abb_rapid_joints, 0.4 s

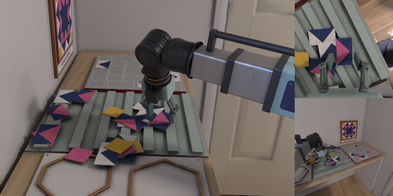R joints -12 94 70 58 -21 -91 -93, 650 43 46, 12 -34 -93, -97 -25 -3, 58. Torso joints 546. Base. Camera 141 730 510, 57 -70 -44, -76 -65 4
MoveAbsJ [-11.9,94.1,70.3,57.7,-21.2,-91.3,-93.2], vmax, fine, tool0;
g_MoveTo 58.2;
Set_torso [546.2];
Set_base [0.0,0.0,0.0];

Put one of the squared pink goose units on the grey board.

MoveAbsJ [-11.9,92.8,70.5,58.0,-20.9,-90.5,-93.0], vmax, fine, tool0;
